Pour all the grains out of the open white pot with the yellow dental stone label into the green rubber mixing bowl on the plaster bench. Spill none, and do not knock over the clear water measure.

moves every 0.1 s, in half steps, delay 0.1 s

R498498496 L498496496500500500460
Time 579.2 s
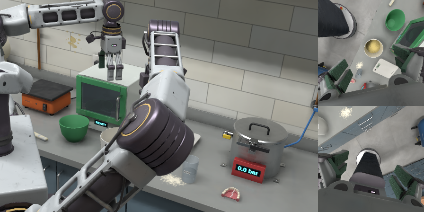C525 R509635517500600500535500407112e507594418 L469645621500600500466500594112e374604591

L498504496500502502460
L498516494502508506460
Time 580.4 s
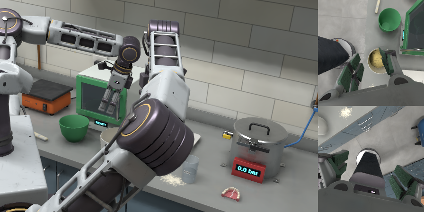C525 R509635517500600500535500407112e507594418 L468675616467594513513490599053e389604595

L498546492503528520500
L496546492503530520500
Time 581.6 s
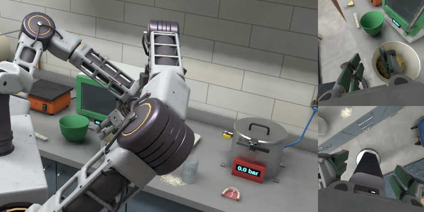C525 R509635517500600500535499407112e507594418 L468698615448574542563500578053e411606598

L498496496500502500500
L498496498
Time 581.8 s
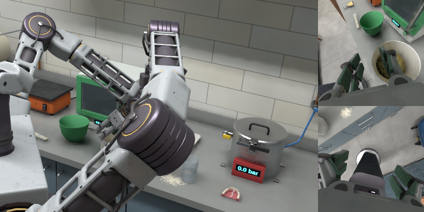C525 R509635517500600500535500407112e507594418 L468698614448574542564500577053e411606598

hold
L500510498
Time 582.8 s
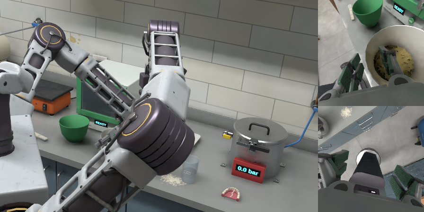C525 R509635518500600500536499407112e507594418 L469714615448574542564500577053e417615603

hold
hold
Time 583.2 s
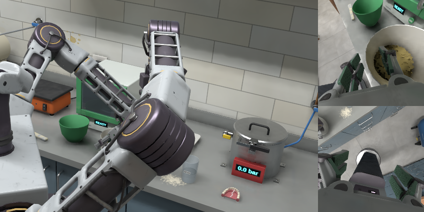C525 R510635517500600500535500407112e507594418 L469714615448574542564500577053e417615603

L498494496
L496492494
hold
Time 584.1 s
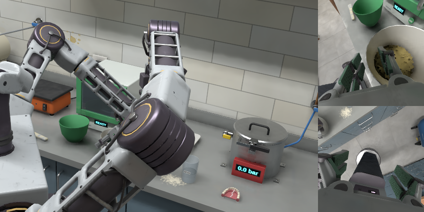C525 R510635517500600500535500407112e507594418 L469714615449575542564500577031e416614603

hold
hold
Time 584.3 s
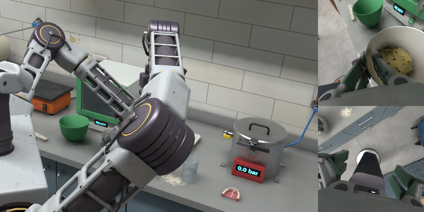C525 R509635517500600500535500407112e507594418 L469714615449574543564499577011e416614603

hold
hold
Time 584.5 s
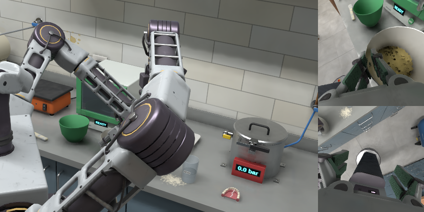C525 R509635517500600500535500407112e507594418 L469714615449574543564499577011e416614603

L498484498
L496468500498500500500
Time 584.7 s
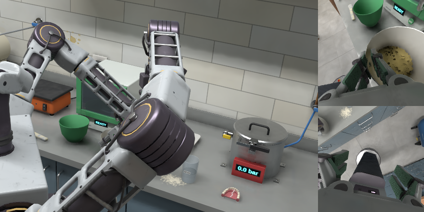C525 R509635517500600500535500407112e507594418 L469714615449574543564499577011e416614603

L488452503494498494500
L480442505489498485500
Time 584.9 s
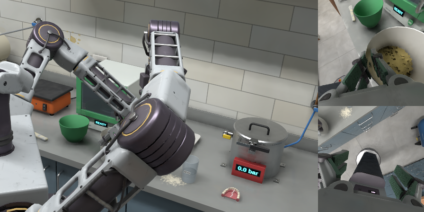C525 R510635517500600500535500407112e507594418 L468710615449575542564500577011e411613603

L474446507489500483500e405528518
L474462507491500486500
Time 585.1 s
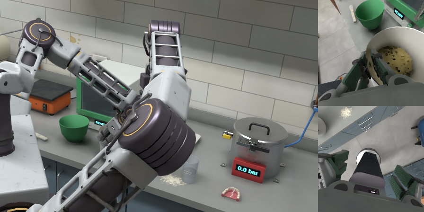C525 R510635517500600500535500407112e507594418 L466704616454580538563500577011e400616605

L474478507490498490500
L478480507490498490500
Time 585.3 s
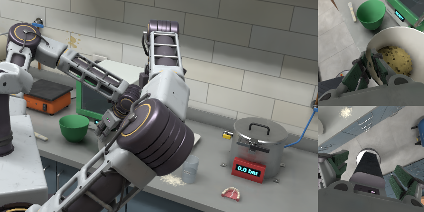C525 R509635517500600500535500407112e507594418 L463702617458584535564500577011e392620606

R502498496 L478480507491500488500e446512496
L476482507491500488500e448496488
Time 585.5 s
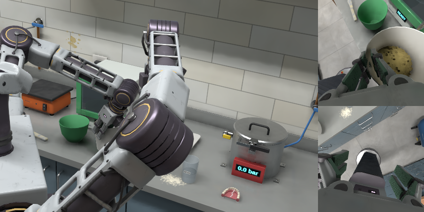C525 R510635518500600500535500406112e507594418 L461700618462587531563500577011e385622606

L472484507491500488500e453486482
L472486507491500488500e455482478
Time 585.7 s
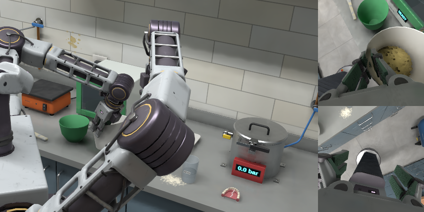C525 R510635517500600500535500406112e507594417 L459699619466590527563501577011e380620604

L474488507491500486500e457478472
L470490511489500483500e456470464
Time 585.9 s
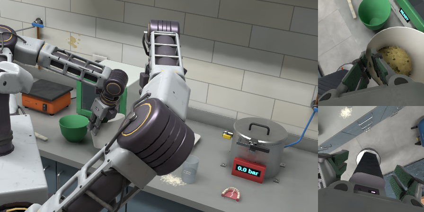C525 R509635517500600500535500407112e507594417 L456698620470592524564501577011e375618601

L463490514487500481500e448464454
L457490516485498477500e440476453
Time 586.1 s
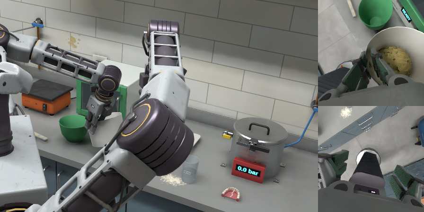C525 R510635517500600500535500407112e507594418 L453698621476595519564501577011e369614596

L453494516483498475500e434496457
L453498518481500475500e436506463
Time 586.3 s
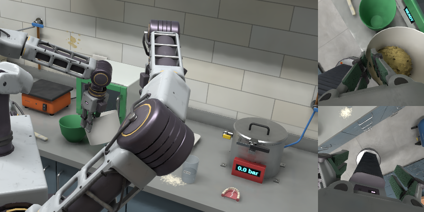C525 R510635517500600500535500406112e507594418 L448698623484598513563500577011e361613591

L463504514485500479500
L478504509491500486500
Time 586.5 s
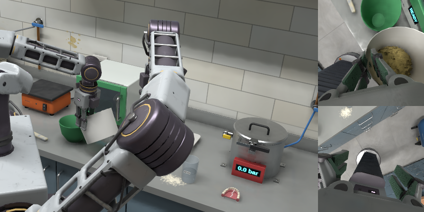C525 R509635517500600500535500407112e507594418 L444698625493600506564500577011e356614587

L490500502
L496496498
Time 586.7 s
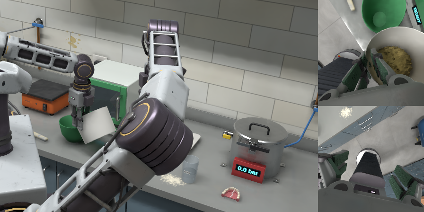C525 R509635518500600500535500407112e507594418 L442699626497600503564500577011e354614586

hold
L498496498500500498500
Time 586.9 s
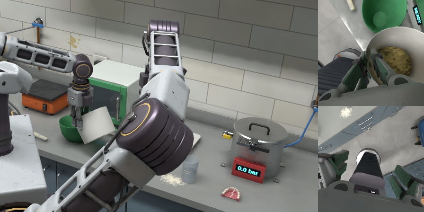C525 R510635517500600500535500406112e507594418 L442699626497600503564500577011e354614586

L498496498
hold
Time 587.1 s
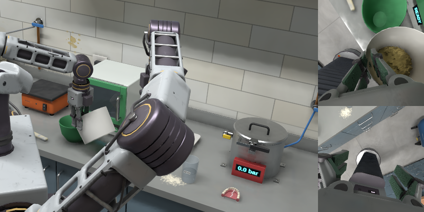C525 R510635517500600500535500406112e507594418 L442699626497600503564500577011e354614586

L498494498500500498500
L496490500494500494500
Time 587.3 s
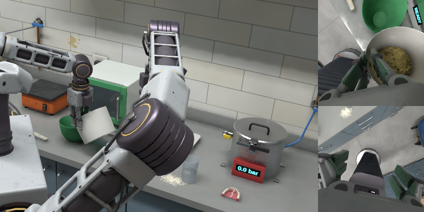C525 R509635517500600500535500407112e507594418 L442699626498600503564500577011e354614586

L492486504491498488500
L486482509485498479500
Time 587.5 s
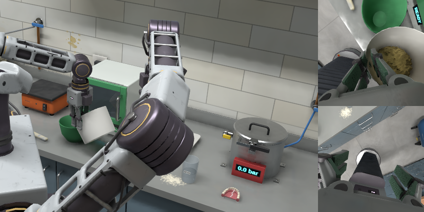C525 R510635517500600500535500407112e507594418 L442699626500600500564500577011e352616585

L481480513481498473500
L479482517477498469500
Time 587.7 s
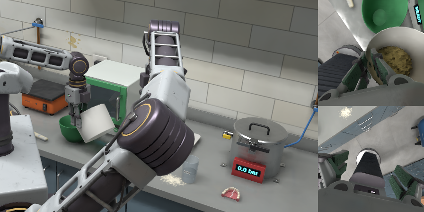C525 R510635517500600500535500407112e507594418 L440697627508599493563500577011e348618583

L481484517477498469500
L483488515477498469500
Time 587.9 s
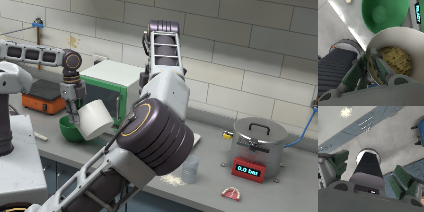C525 R509635517500600500535500407112e507594418 L438696630520597485563500578011e344622582

L481490515479498471500
L479492515477498471500
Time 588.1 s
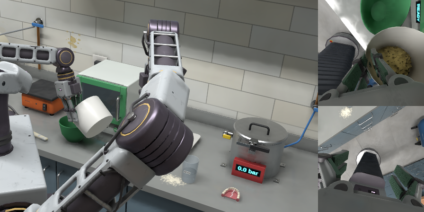C525 R509635517500600500535500407112e507594418 L437695631530592477562499578011e341626582

L477494515477500471500e486534503
L477498513477500471500e490532506
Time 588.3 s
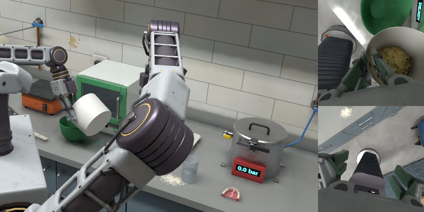C525 R510635517500600500535500406112e507594417 L435695633540586469562500579011e339630582

L477498513477500471500e492538510
L477500513477498471500e489552512
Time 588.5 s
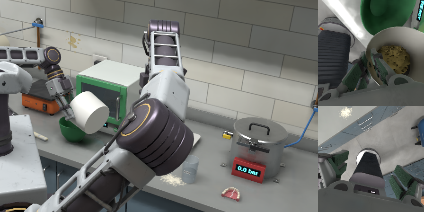C525 R509635517500600500535500407112e507594417 L432695635550577460562500579010e338633582

L479502513479500471500e489564514
L482502509479500473500e491568514
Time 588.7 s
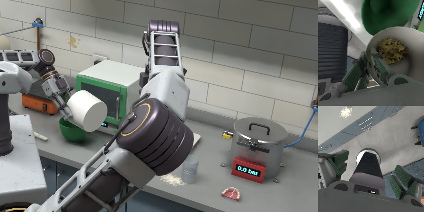C525 R509635517500600500535500407112e507594417 L430695637556570456562500579010e336640583

L484502507481500477500e495560512
L486502505485500479500e498556510
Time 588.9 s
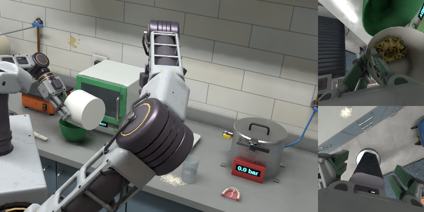C525 R509635518500600500535500407112e507594417 L429696638562561451562501579010e336646584

L488502503487500481500e501554512
L492500504489500483500e502546508
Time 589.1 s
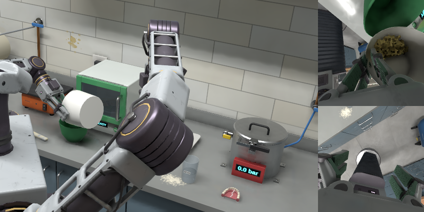C525 R509635517500600500535500407112e507594417 L427696639566553448562500579010e335652584

L490498504491500486500e504536508
L490498504491500486500e504530506
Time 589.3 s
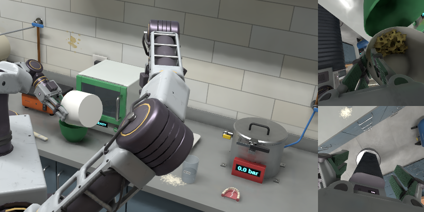C525 R509635517500600500535500406112e507594417 L427697640569547445562500578010e335655585

L490498504489500485500e506530508
Re502502508 L490498504489500487500e508530508
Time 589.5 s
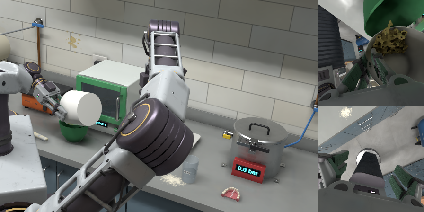C525 R510635517500600500535500406112e507595417 L426697641571542444562500578010e335658585

L492498504489500487500e510530510
L492498504491500486500e506530504
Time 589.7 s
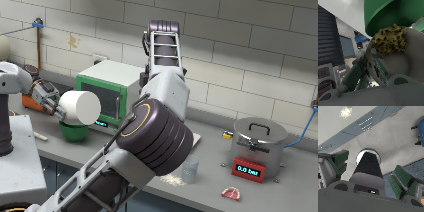C525 R509635517500600500535500407112e507594417 L425697641573536442562501578010e336662586

L490498504491500486500e508530506
L490498504491498486500e508532506
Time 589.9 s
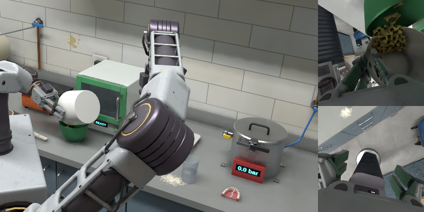C525 R510635517500600500535500406112e507595417 L424697642575530441562501578010e336665586

L490496504489500485500e510528506
L490500502489500485500e510528506
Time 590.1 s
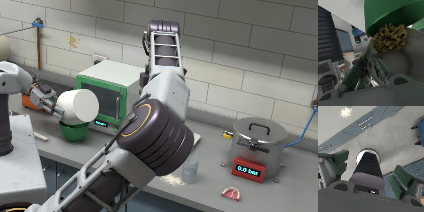C525 R509635517500600500536500407112e507594417 L423697643576524440562501579010e337668586

L490500502489500485500e510528506
L490498504491500486500e512540505
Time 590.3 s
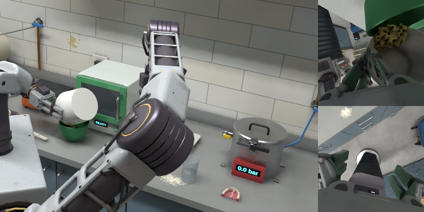C525 R509635517500600500535500406112e507595417 L422698643577517439562501578010e338671587

L490498504489500485500e514546505
L490498506489500485500e518556503
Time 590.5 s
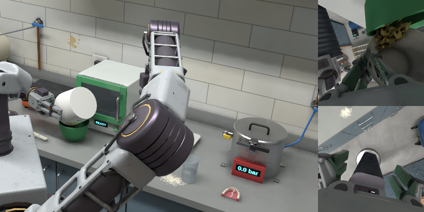C525 R510635517500600500535500407112e507595417 L421698644578511438562501578010e339676587

L488500505487500483500e520558503
L488500505487500481500e522556501
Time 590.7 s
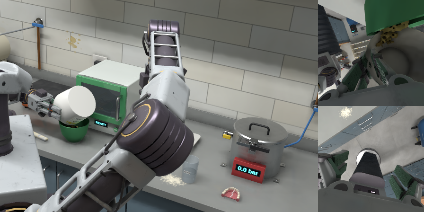C525 R509635517500600500535500407112e507595417 L420698645578504438562501578010e340682587

L488502505487500483500e524554501
L490500506489500487500e522544501
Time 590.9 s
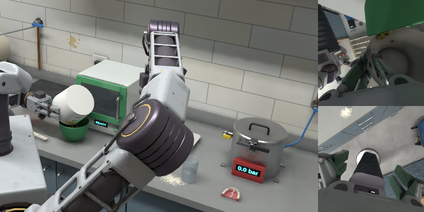C525 R509635517500600500535500407112e507595417 L419698646578496438562501578010e342687586

L492498502492500490500e518532501
Le512516503
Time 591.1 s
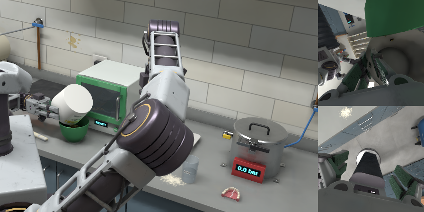C525 R509635517500600500535500406112e507595417 L418699647578490438562502578010e344691586

L498496498
hold
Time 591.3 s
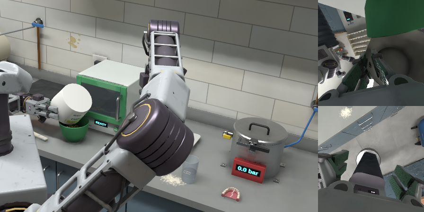C525 R509635517500600500535500407112e507594417 L418698647578488438563501578010e344692586

hold
hold
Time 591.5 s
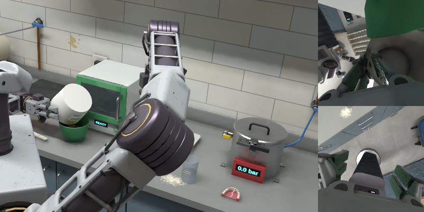C525 R509635517500600500535500407112e507595417 L418699647578489438563501578010e344692586

hold
hold
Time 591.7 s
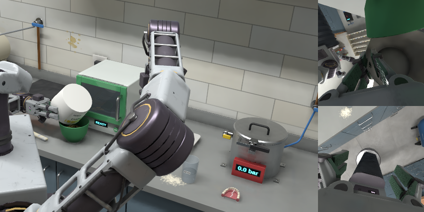C525 R509635517500600500535500406112e507595417 L418699647578489438563501578010e344692586

hold
L502492494504500506500e502506500
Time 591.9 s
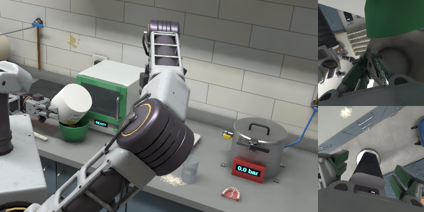C525 R509635517500600500535500406112e507595417 L418699647578489438563501578010e344692586

L508488490509502512500e502508498
L517484485517506521500e502494506
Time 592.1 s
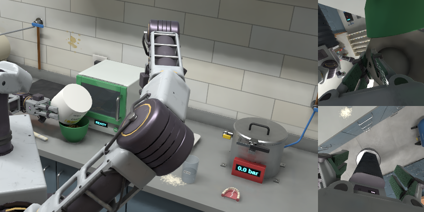C525 R509635517500600500535500406112e507595417 L418698647578492438562502578010e344693585

L527480483523510525500
L533480479525514527500
